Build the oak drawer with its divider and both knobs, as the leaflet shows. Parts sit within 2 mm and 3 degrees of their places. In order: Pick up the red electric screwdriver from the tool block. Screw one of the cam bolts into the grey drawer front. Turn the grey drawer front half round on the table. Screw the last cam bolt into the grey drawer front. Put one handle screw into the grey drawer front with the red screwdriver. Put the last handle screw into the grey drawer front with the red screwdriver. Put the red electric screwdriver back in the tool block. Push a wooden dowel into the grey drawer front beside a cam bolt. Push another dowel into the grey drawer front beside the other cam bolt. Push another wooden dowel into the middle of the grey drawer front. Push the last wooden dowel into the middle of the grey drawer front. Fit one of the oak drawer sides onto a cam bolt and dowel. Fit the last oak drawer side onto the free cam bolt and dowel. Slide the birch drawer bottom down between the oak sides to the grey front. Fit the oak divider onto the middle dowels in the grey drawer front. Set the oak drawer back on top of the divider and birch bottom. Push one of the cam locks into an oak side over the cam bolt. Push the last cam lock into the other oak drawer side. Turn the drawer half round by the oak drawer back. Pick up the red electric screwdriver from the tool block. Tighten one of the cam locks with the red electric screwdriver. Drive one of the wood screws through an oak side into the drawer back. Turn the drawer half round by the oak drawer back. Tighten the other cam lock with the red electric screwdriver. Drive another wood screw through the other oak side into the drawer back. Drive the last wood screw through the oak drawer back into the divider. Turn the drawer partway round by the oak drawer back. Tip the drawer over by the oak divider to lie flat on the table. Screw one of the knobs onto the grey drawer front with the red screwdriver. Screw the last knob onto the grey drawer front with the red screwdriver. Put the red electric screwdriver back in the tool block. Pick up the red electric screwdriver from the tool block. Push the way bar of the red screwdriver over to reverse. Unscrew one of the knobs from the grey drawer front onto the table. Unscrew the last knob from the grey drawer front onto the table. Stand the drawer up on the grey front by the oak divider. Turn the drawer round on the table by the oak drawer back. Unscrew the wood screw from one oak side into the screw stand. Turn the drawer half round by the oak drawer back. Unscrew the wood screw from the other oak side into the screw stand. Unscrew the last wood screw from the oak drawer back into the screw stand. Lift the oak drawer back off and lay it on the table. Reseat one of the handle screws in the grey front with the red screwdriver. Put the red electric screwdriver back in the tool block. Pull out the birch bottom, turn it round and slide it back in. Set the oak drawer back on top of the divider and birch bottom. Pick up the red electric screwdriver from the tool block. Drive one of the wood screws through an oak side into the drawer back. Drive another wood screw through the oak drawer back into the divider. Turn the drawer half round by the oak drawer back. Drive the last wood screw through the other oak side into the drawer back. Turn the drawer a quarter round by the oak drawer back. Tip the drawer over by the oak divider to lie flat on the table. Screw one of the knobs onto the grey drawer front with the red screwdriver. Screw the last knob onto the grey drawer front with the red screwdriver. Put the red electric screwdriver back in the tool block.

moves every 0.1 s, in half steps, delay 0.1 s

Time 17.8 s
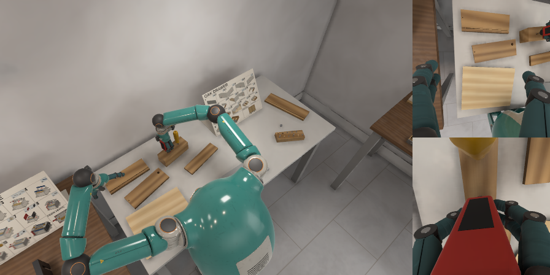C554 R433817469500600500572500431035t500473645i512524646m488526646e506746466 L383769384501593536580477556126t500575645i512426647m488426647e387738292

R500444500
R502422500
R509412498500504500500e512454493
R519416496500510500500e524450495
